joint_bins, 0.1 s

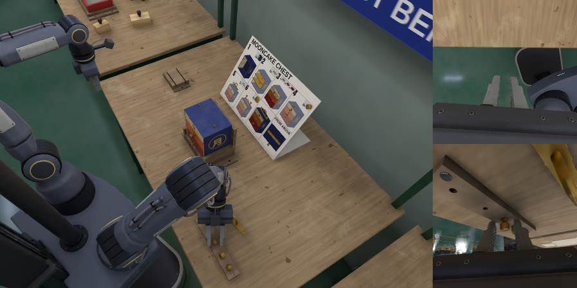R joints 12 29 1 121 -52 73 -9, 261 -363 30, -51 -43 -74, 65 -76 0, 29. L joints -16 -1 -9 99 -20 85 -15, 363 269 260, 0 0 -100, -42 -91 0, 16. Torso joints 493. Base. Camera 27 -556 1023, 44 36 -82, 64 -77 0

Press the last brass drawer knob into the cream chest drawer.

128 128 128 128 128 128 128 1 128 128 128 128 128 128 128 37 128 128 128 128
